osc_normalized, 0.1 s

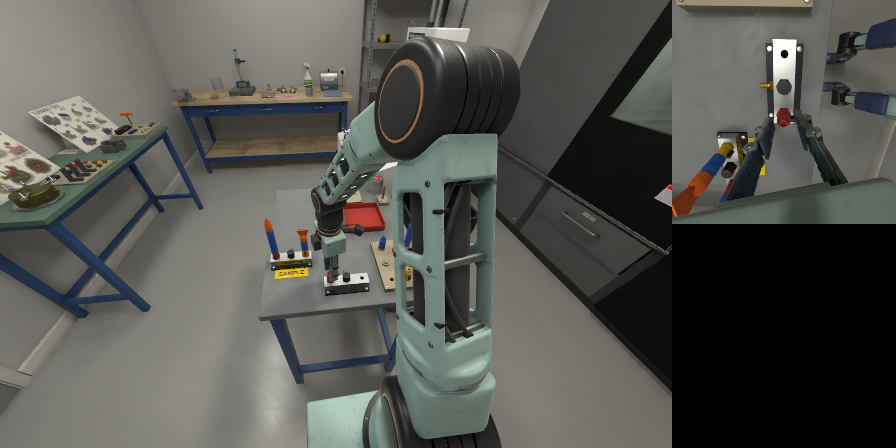R 441 80 72, 0 0 -100, -97 -25 0, 36. Base. Camera 3 123 663, 74 -10 -67, -14 -99 0

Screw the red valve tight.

[0.000, -0.003, -0.005, -0.004, -0.001, 0.354, 0.48, 0.000, 0.000, 0.000]
